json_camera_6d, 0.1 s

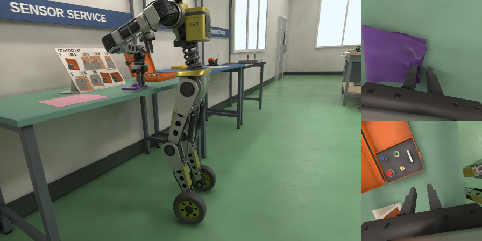R -220 -498 1628, 17 88 45, 84 11 -53, 25. L -256 -241 1472, 5 96 27, 52 -26 81, 22. Base. Camera 1011, -5 -96 -28
{"right": {"position": [-0.220, -0.498, 1.628], "rotation": [0.513, -0.465, 0.721, 0.842, 0.111, -0.527], "gripper": 0.025}, "left": {"position": [-0.256, -0.241, 1.472], "rotation": [-0.851, -0.104, 0.515, 0.523, -0.257, 0.813], "gripper": 0.022}, "base": [0.000, 0.000, 0.000]}

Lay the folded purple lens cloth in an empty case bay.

{"right": {"position": [-0.221, -0.498, 1.628], "rotation": [0.513, -0.465, 0.721, 0.842, 0.111, -0.527], "gripper": 0.025}, "left": {"position": [-0.256, -0.241, 1.471], "rotation": [-0.851, -0.104, 0.515, 0.523, -0.257, 0.812], "gripper": 0.024}, "base": [0.000, 0.000, 0.000]}
